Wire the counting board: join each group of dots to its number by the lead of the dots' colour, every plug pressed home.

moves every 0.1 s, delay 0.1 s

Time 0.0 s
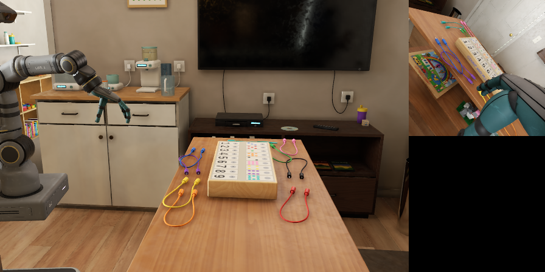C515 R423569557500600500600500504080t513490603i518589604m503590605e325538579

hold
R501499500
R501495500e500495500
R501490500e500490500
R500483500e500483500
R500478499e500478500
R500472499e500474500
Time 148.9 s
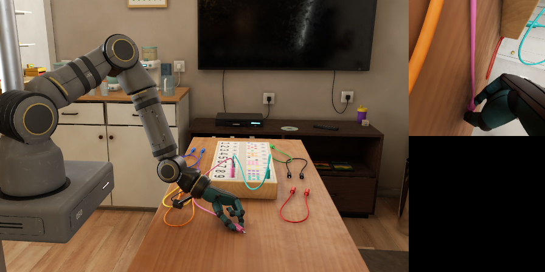C515 R519614460538559429588500547002t513528604i514549605m506537556e445514489

R501494499
R500489499m500501498
R500485499
R500488499
R500492499
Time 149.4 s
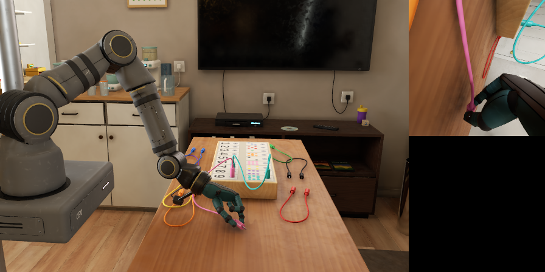C515 R519611460538559429588500547002t513528604i514549605m506538553e444512488

hold
hold
hold
R502486504501500500500t501508498i501491497
R504471510502500501500t502512496i502487495
R507459516508501504500t502513496e481465486
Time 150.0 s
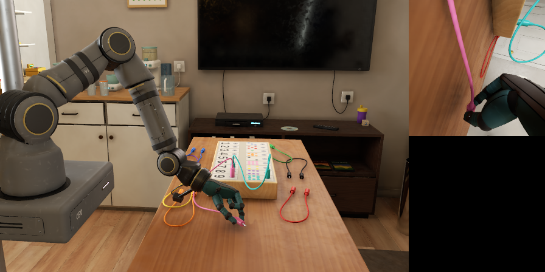C515 R519609460538559429588500547002t513528604i514549605m506538553e443510487

R509455520514503507500t502514495i502486495e479462480
R510457521519504510500e480464478
R510460521521504511500
R510464520522504511500
R510467521522504510500
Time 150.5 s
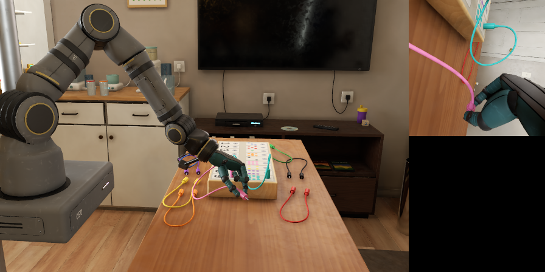C515 R522594468530573439590500544002t513529604i514549605m506538553e436496480

R511468521523504510500
R512467522523503509500
R513469524523504509500t501514495i502485494
R514472528523504509500t502517493i503482492
R515480536524505509500t503521492i504479490
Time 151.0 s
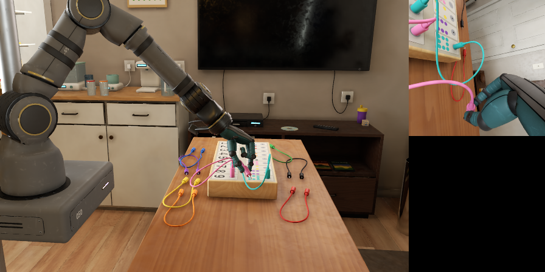C515 R525582478516592463592500539002t513529604i514549605m506538553e436488467

R517487542524506509500t503523490i505476488
R519494546524507509500t503526488i505474486
R520497549524508508500t504529486i506472484
R520499550524508507500
R520500550524508507500
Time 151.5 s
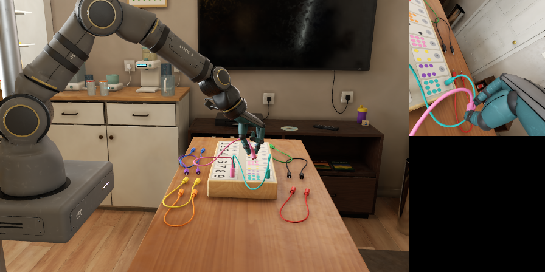C515 R532577495502600493595500531001t513529604i514548605m506538553e445491457

R520500550524508506500
R520501550524508505500
R520501550525508504500
R519501550525508504500
R519502549525508504500
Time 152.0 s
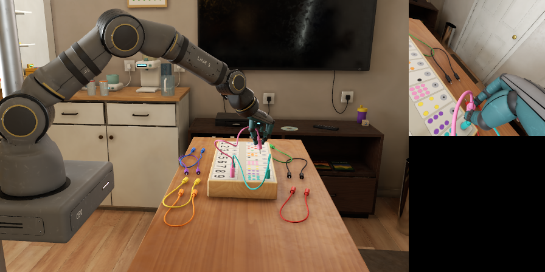C515 R539576517495597526598500520001t513530604i513549605m506538553e455502459

R518503548524508503500
R517509546522507502500
R515516542520506501500
R511526531515505501500
R506533518
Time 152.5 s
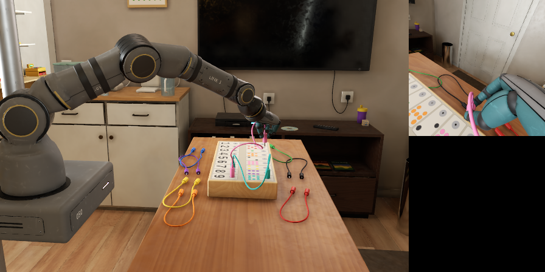C515 R547578537494583555600500510001t513530604i513549605m506538553e463515463

R502534508505502500500
R500530503t504527487i506473485
R500520500t503520491i504479490
R500511499t501514495i503485494m500501499
hold
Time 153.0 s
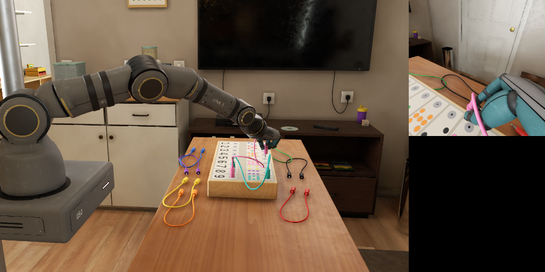C515 R549590542496578562600500507001t513529604i513549605m506538553e466526466

hold
Ri501485494
hold
hold
hold
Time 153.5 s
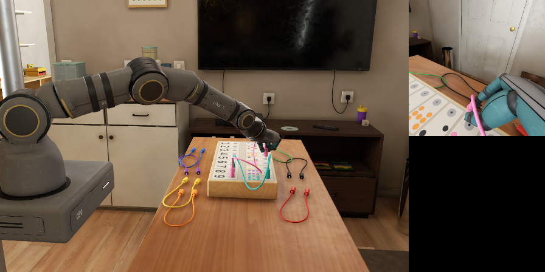C515 R548591542496578562600500507002t512529604i513549605m506539552e466527466

hold
R500500499
R500501499
R500502499t502514496i502486495m500499501
R500503499
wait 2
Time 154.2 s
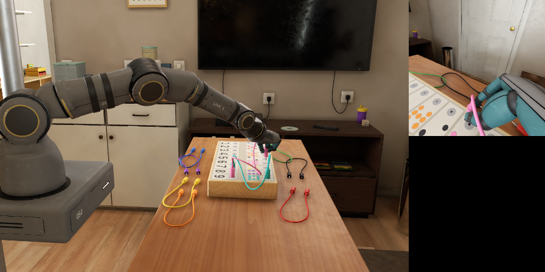C515 R549592542496578562600500507002t511529604i513549605m506538552e466527466

R500500499
hold
Rt503513496
hold
hold
R498499500499499500500
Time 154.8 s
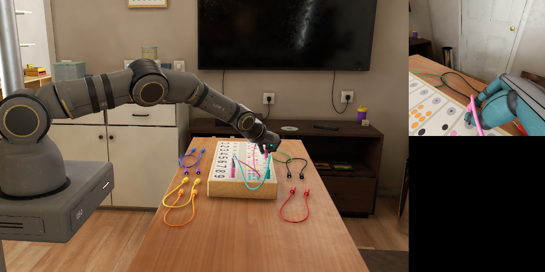C515 R549592542496578562600500507002t512529605i513549605m506538553e466528466

R498499500499499501500
R498500500
R499501499
R499503499
R499505499
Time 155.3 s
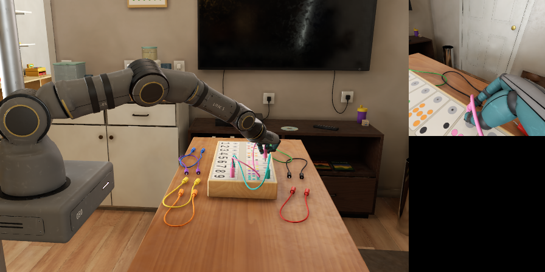C515 R548593542495579561600501508002t512529605i513549605m506538553e466528466

R500506499
R500507499
hold
hold
Rt502516494i503483494
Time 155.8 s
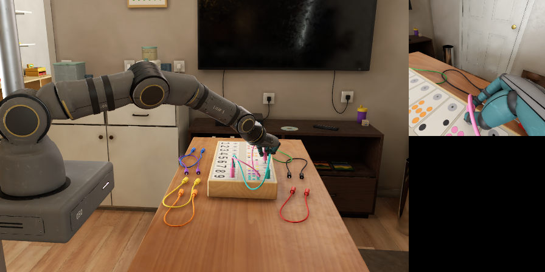C515 R548595542495579561600501508002t512529605i513549605m506538553e466529466

Rt502519493i503481492
Rt503522491i504478490
Rt503524490i503476488
Rt504526488i502474486
R501501498t505527487i504473485
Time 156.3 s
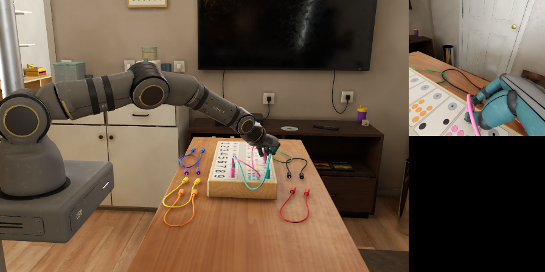C515 R548595542495579561600501508001t511529604i515548606m506538553e466529466

R503502497
R503504497
R502505497
R500507498
R499509498
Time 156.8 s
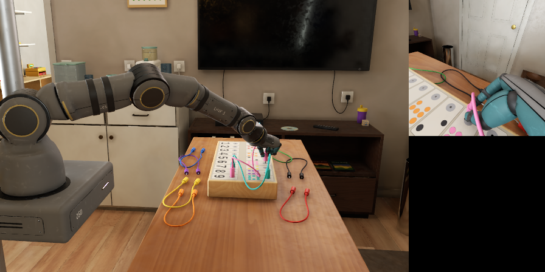C515 R549595542495579561600501508001t512529604i513548606m506538553e466530466

R499509499
R499510499
R499511500
R499512501
R498512501
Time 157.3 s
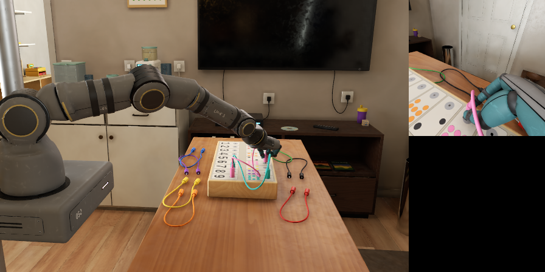C515 R549597541495578562600500507001t515529604i513548605m506538553e467531466

hold
Rt498527487
hold
hold
R499511501t497529486i506472484
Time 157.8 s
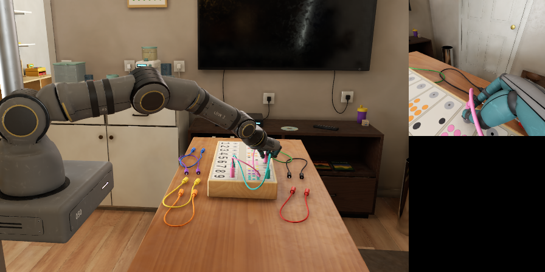C515 R549597542496578562600500507001t517529604i513548605m506538553e467532466

R499512501i506471483
R498513500
Rt500530485i506472484
R497513499
hold
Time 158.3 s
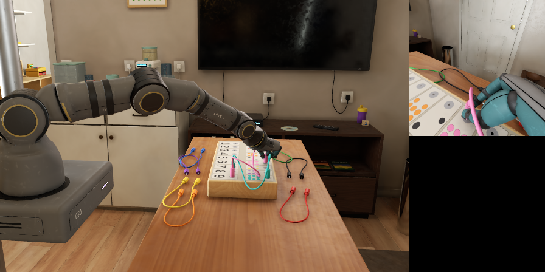C515 R549598541496578562600500507001t518529604i514547605m506538553e467533466

hold
hold
hold
hold
Rt499516494i503485493
R498501500t500501500i500499500
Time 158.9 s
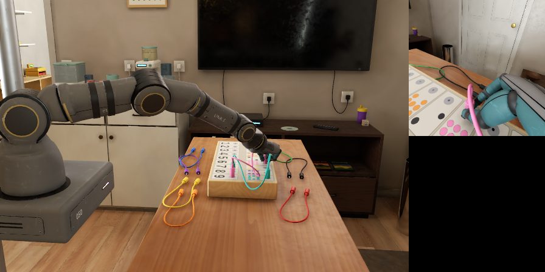C515 R549600541495579562600500507001t518529604i513548605m506538553e467533466

Rt500499500i500501500
R499500501t499498500i499501500
Rt500498499i500501499
R500497499t500497500i500501500
R500490493499500500500t498493500i500508500m500499503
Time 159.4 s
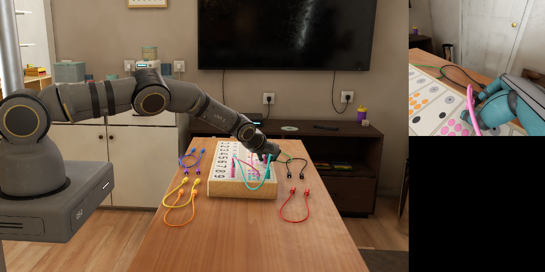C515 R549600542495579561600501508006t518526604i513551605m506538553e467533466

R499481487498500500500t496493500i499510499
R496474485492500499500i499507499m500499507
R493471486486500499500t497498500i500503500
R490470490481500498500t498499500m500500505
R489470491478500498500t498500500
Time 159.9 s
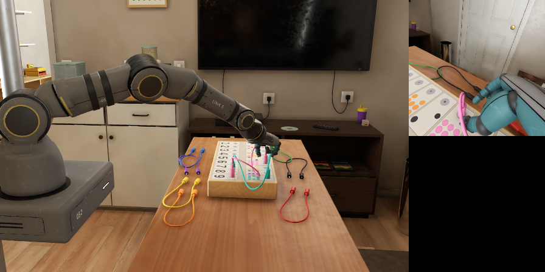C515 R547593537495584554600501508016t514519604i513560605m506536560e465525466

R488470492476500498500i500499500m500500502
R488469493476500498500
R488464494477501498500
R488460494480501498500
R489459494482501498500
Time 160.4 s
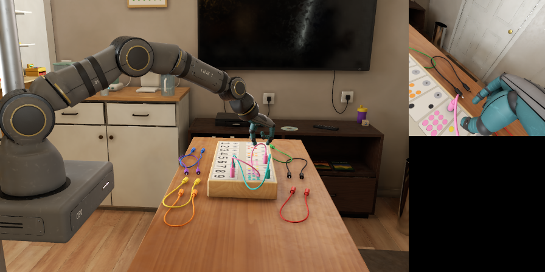C515 R543581534498597526600500508016t513519604i513559605m506536562e456513475

R490462494486500499500
R493473496490500500500
R496485498495500500500
hold
hold
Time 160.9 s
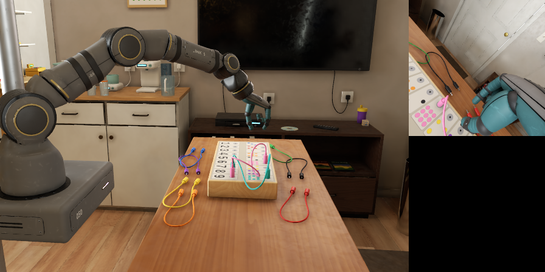C515 R540570532499599510600500507016t513519604i513559605m506536562e451508478

hold
R505500485497501500500
R510500470493503500500
R515499452489504500500
R518499442487506500500
R520499437486506500500
